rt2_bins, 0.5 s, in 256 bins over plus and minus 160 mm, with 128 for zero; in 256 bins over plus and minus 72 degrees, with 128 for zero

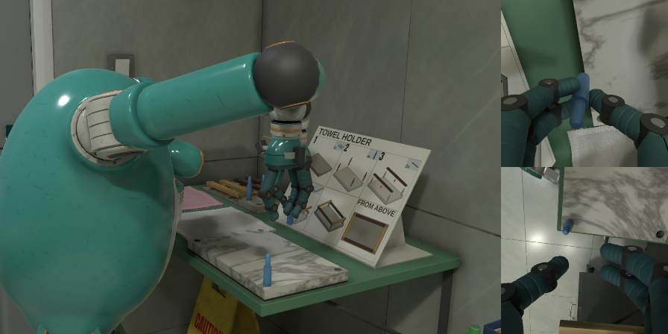R 337 -162 178, 1 0 -100, 87 50 1, 29, tips 0 -24 145, 12 23 146, -12 23 146. L 427 94 121, -1 0 -100, -99 -13 1, 5, tips 0 11 144, 12 -12 145, -12 -10 145. Base. Camera 22 -1277 507, 21 96 -21, 98 -21 3

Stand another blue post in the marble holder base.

0 128 128 128 128 128 128 195 128 128 128 128 128 128 128 128 128 151 39 119 128 128 128 255 128 128 128 128 128 128 128 128 128 128 128 128
